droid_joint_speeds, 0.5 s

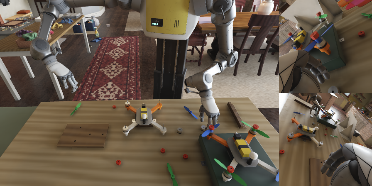R joints 42 85 -75 91 -43 47 85, 493 -402 1038, 0 0 -100, 18 98 0, 39, tips 14 23 134, 26 78 135, 7 78 135, -11 43 71. L joints -25 21 -31 121 -30 -77 74, 334 293 867, 0 1 -100, -77 -64 -1, 40, tips 14 -23 134, 25 -79 135, 7 -79 135, -11 -44 71. Torso joints 917. Base. Camera 1029 220 1532, -74 -31 -59, -37 93 -3

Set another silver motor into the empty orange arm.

[0.00, 0.00, 0.00, 0.00, 0.00, 0.00, 0.00, 0.62, 0.000, 0.000, 0.000, 0.000, 0.000, 0.000, 0.000, 0.000, 0.000, 0.000, 0.000, 0.000, 0.00, -0.02, 0.01, -0.16, -0.01, 0.14, 0.07, 0.61, 0.000, 0.000, 0.000, 0.000, 0.000, 0.000, 0.000, 0.000, 0.000, 0.000, 0.000, 0.000, 0.000, 0.000, 0.000, 0.000]
